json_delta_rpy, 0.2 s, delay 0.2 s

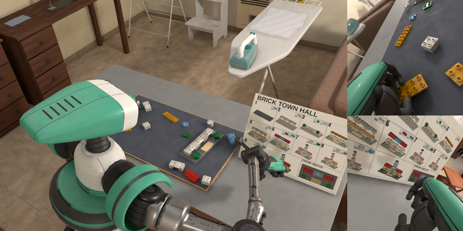R 558 -289 102, 0 0 -100, 98 -21 0, 19, tips 17 23 106, 17 70 108, 6 43 74, -10 40 66, -21 39 60. L 451 504 22, 0 1 -100, -83 55 0, 15, tips 17 -25 107, 17 -67 107, 6 -44 69, -10 -40 61, -21 -39 56. Base. Camera -217 -744 1148, 46 61 -64, 75 -65 -8

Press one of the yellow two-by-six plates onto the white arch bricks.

{"right": {"grip": 0.20}, "left": {"position": {"x": 16.4, "y": -43.4, "z": 12.5}, "rotation": {"roll": -0.3, "pitch": 0.3, "yaw": -5.3}, "grip": 0.00, "middle": {"middle_x": 0.0, "middle_y": 0.0, "middle_z": -2.4}, "ring": {"ring_x": 0.0, "ring_y": -0.4, "ring_z": -1.3}, "little": {"little_x": -0.4, "little_y": -1.1, "little_z": -1.4}}}
